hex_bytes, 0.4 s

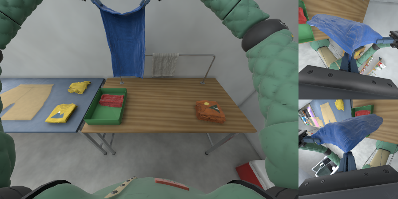R -31 35 678, -66 69 -29, 70 71 7, 3. L -247 36 677, 66 69 -28, 71 -70 -6, 3. Base. Head 0 46. Camera 730, 0 73 69, 100 0 0

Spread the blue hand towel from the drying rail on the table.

7FA7FE7FF800800800F807FE80D7F9800800800F7B800800800800800
